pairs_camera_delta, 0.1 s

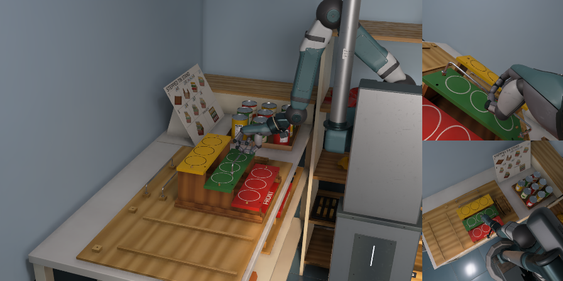R 108 43 1823, -39 87 31, -90 -43 9, 0, tips 18 37 106, 19 51 108, 6 45 63. Base. Camera 969, 1 -91 -41

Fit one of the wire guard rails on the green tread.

position x=-2 y=+14 z=+6 rotation rx=+1.0 ry=+0.0 rz=-2.5 grip=+1 thumb thumb_x=+1 thumb_y=+11 thumb_z=-6 index index_x=+2 index_y=-9 index_z=-6 middle middle_x=+0 middle_y=+0 middle_z=+0 | base forward=+0 left=+0 turn_left=+0.0
